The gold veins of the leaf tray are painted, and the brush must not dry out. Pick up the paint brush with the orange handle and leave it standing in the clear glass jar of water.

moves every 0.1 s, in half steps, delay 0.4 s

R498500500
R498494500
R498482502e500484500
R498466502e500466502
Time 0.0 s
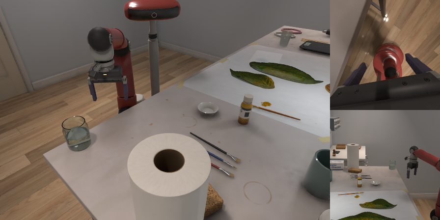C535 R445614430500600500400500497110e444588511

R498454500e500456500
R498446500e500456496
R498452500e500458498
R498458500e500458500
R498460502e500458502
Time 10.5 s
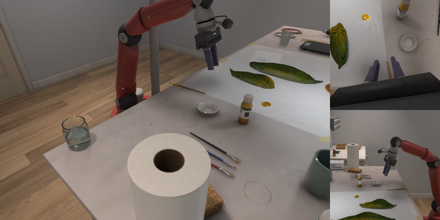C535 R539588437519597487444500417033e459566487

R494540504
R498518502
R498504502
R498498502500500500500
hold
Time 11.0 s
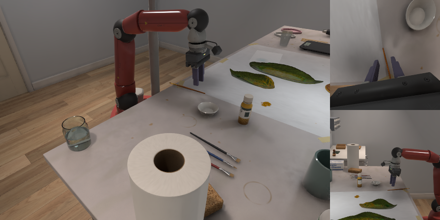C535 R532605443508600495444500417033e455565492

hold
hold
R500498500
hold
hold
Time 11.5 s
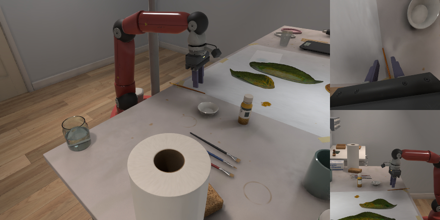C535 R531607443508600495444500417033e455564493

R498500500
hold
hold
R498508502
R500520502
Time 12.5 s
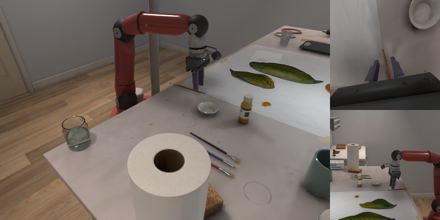C535 R532610443508600495444500417033e455564493

R498504500
hold
R498502500500500500467
hold
hold
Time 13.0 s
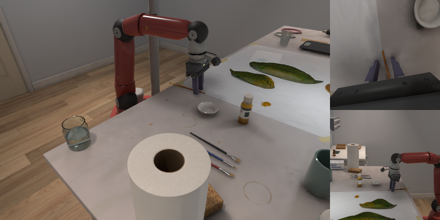C535 R532614443508600495444500417033e454564493

R496502496
hold
hold
R498500500
R496490502
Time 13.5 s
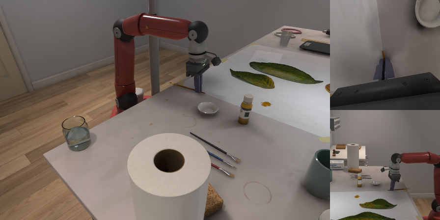C535 R532614443508600495444500417004e454564493

R492478504
R488462507
R483454509
R485456509
R490468507
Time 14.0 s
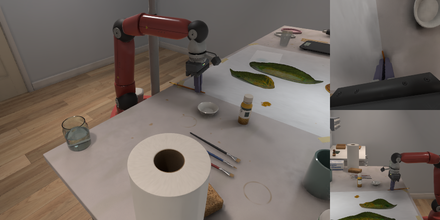C535 R532613443507600495444500417004e454564493

R494484504
hold
hold
hold
hold
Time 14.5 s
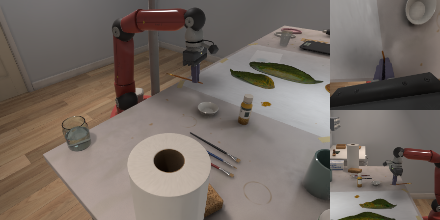C535 R529603445508600495444500417004e453564495

R493484484496500496500
R484468465492500494500
R471454442489498487500
R464446428483496483500
R455444417479498481500
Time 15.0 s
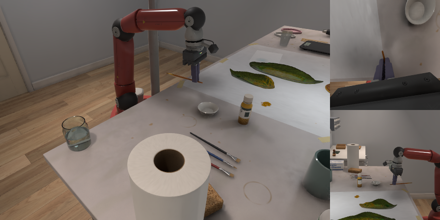C535 R529603445508600495444500417004e453564495

R451446417479498481500
R447448419479498479500
R445452419477498479500
R443454421477498479500
R441456420477496479500
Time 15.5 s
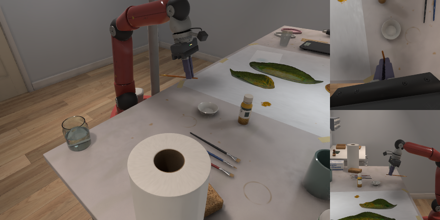C535 R519589425523595480446496416004e450564497

R438458422475496477500
R434458424475498477500
R432458426477498477500
R430460426477498477500
R428464428477498477500
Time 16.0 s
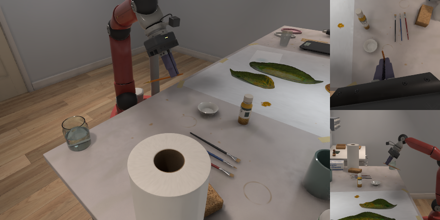C535 R505578405540584464447490416004e448564498

R426464432475498479500
R422466433477496479500
R418468437477496479500
R415470441479498479500
R415472449481498481500
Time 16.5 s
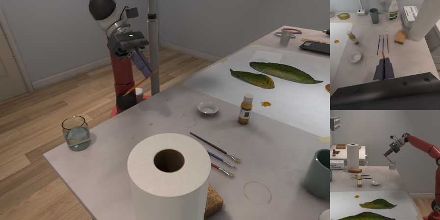C535 R484567383559562448446483418004e445564494

R414478457483498483500
R422484469485498485500
R441488483489498489500
R462494492492500494500
R482496499
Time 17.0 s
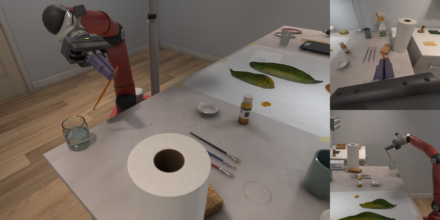C535 R464560369569543441445478420004e443565484

R494498502
hold
hold
R496512502
R490528503
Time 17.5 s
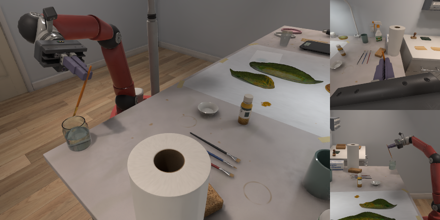C535 R453558365572533439444476421004e440566478

R486546503
R482558503
R482562505
R482560505498498500500
R484554505
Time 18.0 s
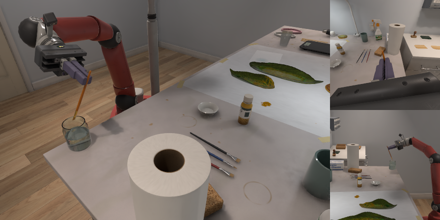C535 R451564365572533439443476421004e440566480

R488546503500500500500
R492530504
R494518502
R496508502
hold
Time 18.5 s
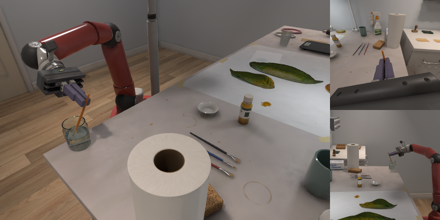C535 R447579366572532439444475421004e440566481

hold
hold
hold
R500498502500500500532
hold
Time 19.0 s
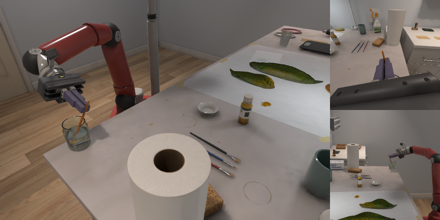C535 R446582366572533439444476421004e440566481

hold
hold
hold
hold
R494494506
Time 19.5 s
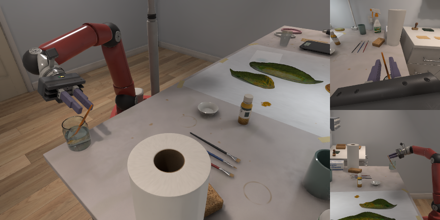C535 R446582366572533439444476421030e440566481

R483484515
R470470526500500500522
R458460536
R449454543500500500538
R449450545
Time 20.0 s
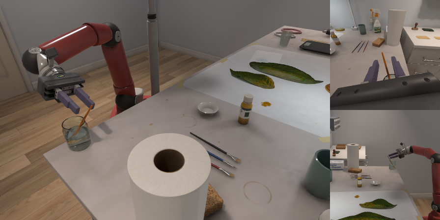C535 R445581367572533439444476421036e440566482

R458456538500500500510
R468470526
R481484515
R494492508
hold
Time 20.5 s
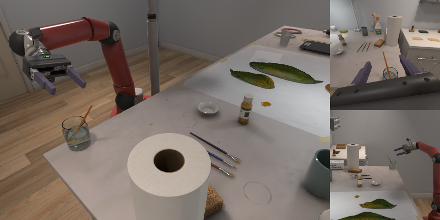C535 R433569377572533439444476421080e438565485

hold
hold
hold
hold
hold
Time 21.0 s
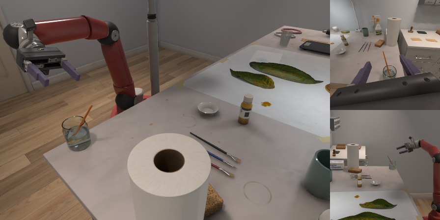C535 R431567379572533439444476421080e438565485

hold
hold
hold
hold
hold
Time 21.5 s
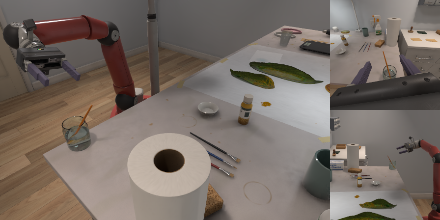C535 R431567379572533439444476421080e438565485

hold
hold
hold
hold
hold
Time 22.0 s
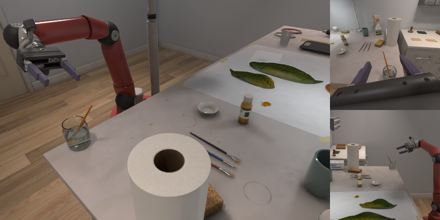C535 R431567379572533439444476421080e438565485

hold
hold
hold
hold
hold
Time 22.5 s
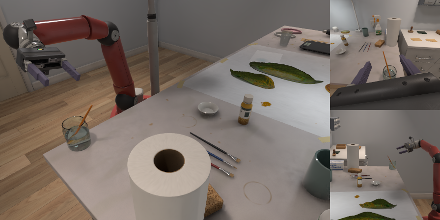C535 R431567379572533439444476421080e438565485

done
